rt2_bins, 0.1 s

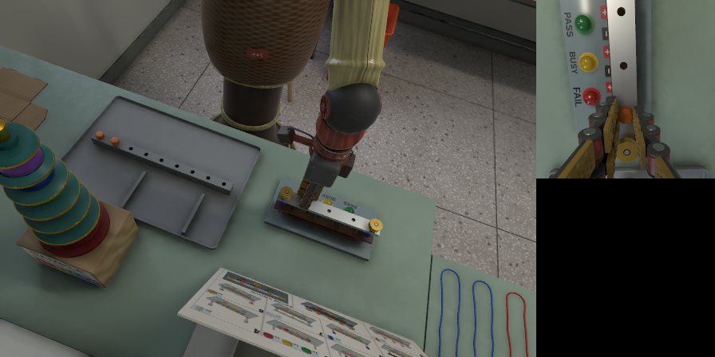R 648 143 107, 0 0 -100, 96 -26 0, 15. Base. Camera 1016 -1 743, -53 8 -84, -6 99 13

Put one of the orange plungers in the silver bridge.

0 128 128 128 128 128 128 190 128 128 128
